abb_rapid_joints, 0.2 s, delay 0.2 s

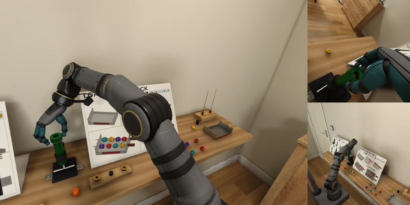R joints -21 37 0 57 36 87 -93, 475 270 167, 2 -1 -100, -37 93 -1, 37, tips 13 14 105, 18 64 106, 3 63 106. Torso joints 482. Base. Camera -19 202 516, 77 -46 -44, -48 -87 7
MoveAbsJ [-20.9,36.9,0.1,56.5,36.4,87.1,-93.1], vmax, fine, tool0;
g_MoveTo 37.0;
Set_thumb [12.9,14.0,104.7];
Set_index [18.0,64.2,105.6];
Set_middle [3.1,63.1,105.7];
Set_torso [481.7];
Set_base [0.0,0.0,0.0];

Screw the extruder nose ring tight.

MoveAbsJ [-20.7,53.5,3.6,29.1,33.2,107.6,-102.1], vmax, fine, tool0;
g_MoveTo 15.9;
Set_thumb [13.1,23.5,103.3];
Set_index [17.5,57.1,104.6];
Set_middle [3.1,58.7,104.7];
Set_base [0.1,-0.2,0.0];
